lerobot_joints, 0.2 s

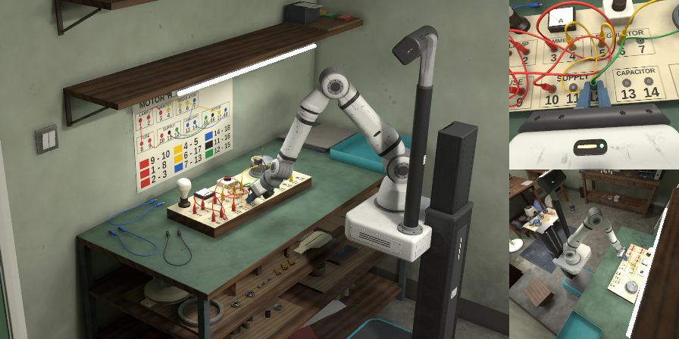R joints -39 34 123 69 -28 -33, 539 270 65, 66 -2 -75, -3 -100 0, 12. Torso joints 522. Base. Camera -1092 2315 1337, 57 -72 -40, -78 -62 1
{"j1.pos": -39.5, "j2.pos": 34.4, "j3.pos": 123.3, "j4.pos": 68.8, "j5.pos": -27.8, "j6.pos": -32.9, "grip.pos": 11, "t1.pos": 522.0, "forward.pos": 0.0, "left.pos": 0.0, "turn_left.pos": 0.0}

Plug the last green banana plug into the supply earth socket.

{"j1.pos": -39.1, "j2.pos": 34.0, "j3.pos": 123.1, "j4.pos": 70.8, "j5.pos": -26.7, "j6.pos": -35.4, "grip.pos": 0, "t1.pos": 521.4, "forward.pos": 0.1, "left.pos": 0.0, "turn_left.pos": 0.0}
